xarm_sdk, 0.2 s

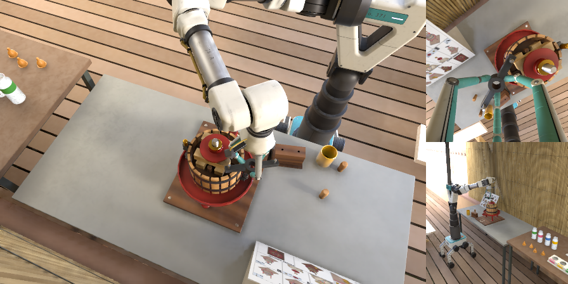R 524 -233 310, 1 0 -100, -91 -42 -1, 33, tips 0 -23 199, 18 11 199, -20 13 199. Base. Camera 885 -205 1091, -45 -17 -88, -32 95 -2
arm.set_servo_cartesian([523.9, -233.3, 310.2, -179.7, -0.1, -65.1])
arm.set_gripper_position(159)
arm.move_thumb(0.0, -23.5, 198.6)
arm.move_index(17.9, 11.3, 198.8)
arm.move_middle(-20.1, 12.6, 199.4)
base.move(0.0, 0.0, 0.0)

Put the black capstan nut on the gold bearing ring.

arm.set_servo_cartesian([503.9, -294.3, 353.9, -180.1, -0.2, -64.1])
arm.set_gripper_position(88)
arm.move_thumb(0.0, -7.9, 193.8)
arm.move_index(-0.7, -0.5, 191.9)
arm.move_middle(-1.1, -0.4, 192.4)
base.move(0.0, -0.2, 0.0)
